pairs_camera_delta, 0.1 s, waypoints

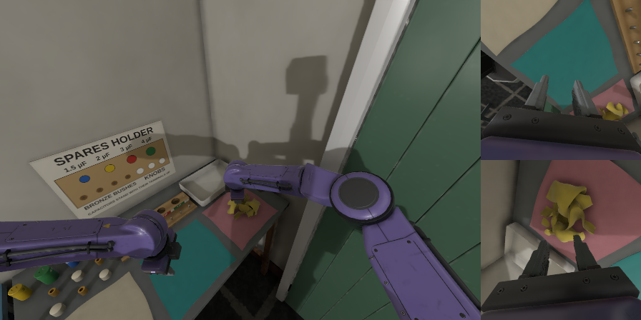R -10 149 743, 0 49 87, 0 87 -49, 45. L -201 297 510, 0 70 72, 1 -72 70, 44. Base. Head 0 36. Camera 1472, 0 -81 -59

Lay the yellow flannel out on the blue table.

R: position x=-3 y=-2 z=+17 rotation rx=+0.9 ry=+0.0 rz=+0.1 | L: position x=+1 y=+0 z=+0 | base forward=+1 left=+0 turn_left=+0.0 | head pan=-0.3 tilt=+0.0
